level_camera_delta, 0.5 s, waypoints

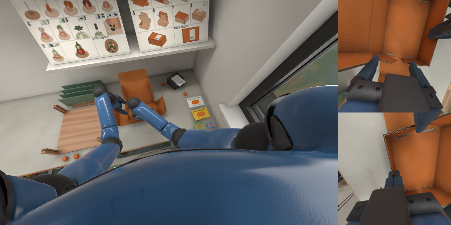R -203 767 340, -3 100 4, -25 -5 97, 6. L -330 736 412, 27 96 9, 26 1 -96, 86. Base. Camera 830, 0 89 45, 100 0 0

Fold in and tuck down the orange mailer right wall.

R503514503499500498494 L505523482505499486482 B500500500
